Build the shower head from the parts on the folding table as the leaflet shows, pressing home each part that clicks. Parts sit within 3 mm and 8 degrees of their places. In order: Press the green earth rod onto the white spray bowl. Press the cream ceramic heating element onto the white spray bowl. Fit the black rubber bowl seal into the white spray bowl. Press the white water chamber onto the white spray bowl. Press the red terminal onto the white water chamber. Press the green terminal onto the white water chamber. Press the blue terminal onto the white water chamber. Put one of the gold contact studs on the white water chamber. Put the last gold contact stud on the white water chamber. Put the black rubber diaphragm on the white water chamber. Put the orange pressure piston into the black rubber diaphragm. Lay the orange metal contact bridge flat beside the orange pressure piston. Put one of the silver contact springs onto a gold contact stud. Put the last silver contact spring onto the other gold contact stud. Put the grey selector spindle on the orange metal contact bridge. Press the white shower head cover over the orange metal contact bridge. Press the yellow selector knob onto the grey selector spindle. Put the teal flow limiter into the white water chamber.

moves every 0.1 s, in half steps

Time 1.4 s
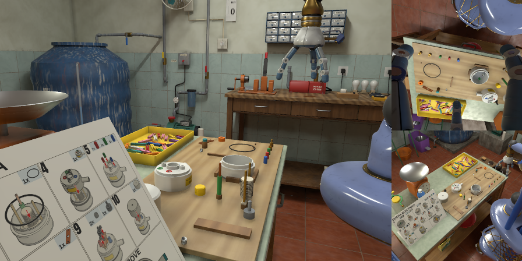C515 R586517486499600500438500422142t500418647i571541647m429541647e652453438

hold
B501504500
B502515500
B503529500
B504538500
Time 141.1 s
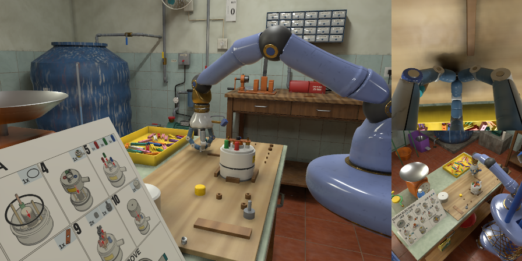C515 R504589515500600500420500440006t500489632i510505632m490506632e555493461

R520442445500484500500
R526438424500478500500e536432439
R531436413500476500500e543430434
R531438411501476498500
R531440411499478497500
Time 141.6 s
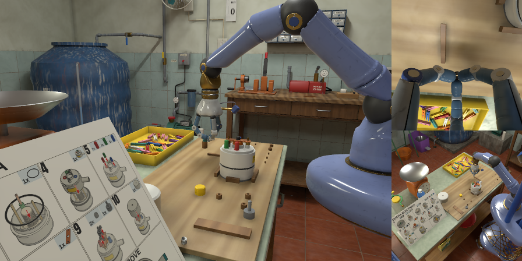C515 R511574496499600501432500427006t500489632i510505632m490506632e566475446

R530442408499478497500
R532442409499476497500
R533446407499476497500
R533450407498476499500
R530458408498474499500
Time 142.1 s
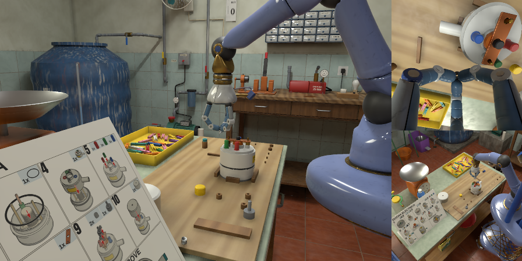C515 R519559472499600500448500414006t500489632i510505632m490506632e584461436

R526480428499478497500
R517502453499484497500e521490483
R506508476
R501504492
hold
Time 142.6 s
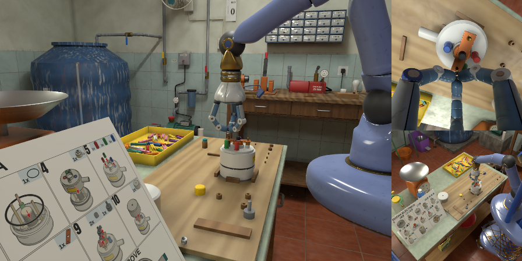C515 R523558461500600500459500409006t500489632i510505632m490506632e591458433

hold
R500504500
R500508500
R500516500
R500520500
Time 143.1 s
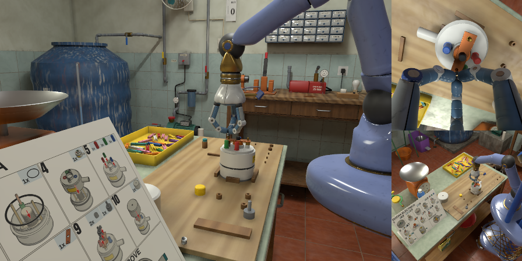C515 R523560461500600500459500409006t500489632i510505632m490506632e589458433

hold
R501504503
hold
R500500500
hold
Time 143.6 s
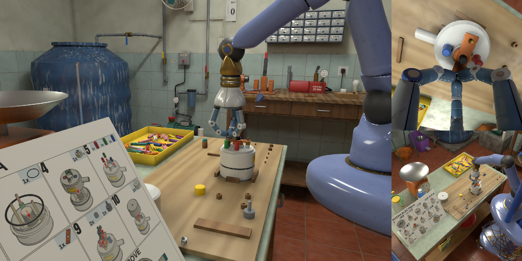C515 R523561461500600500459500409006t500489632i510505632m490506632e589459433

hold
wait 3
R501500498t500501499i498499499m502499498
Rt500499500i499500500m501500500
Ri501501500m499501500
Rt500498500i502501500m498501500
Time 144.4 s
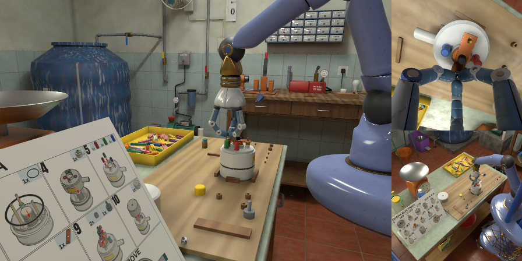C515 R523561461500600500459500409007t500489632i510506632m490506632e589459433

Rt500496500i504502500m496502500
Rt500492500i507504500m493504500
hold
hold
hold
hold
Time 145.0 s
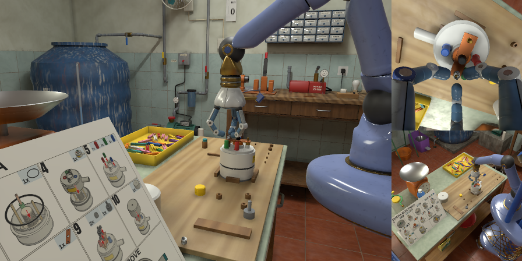C515 R523561461500600500459500409024t500480632i517510632m483510632e589459433

hold
hold
R497482492t500499500i501501500m499500500
R490468478
R480478447502504501500
R471500419500506500500
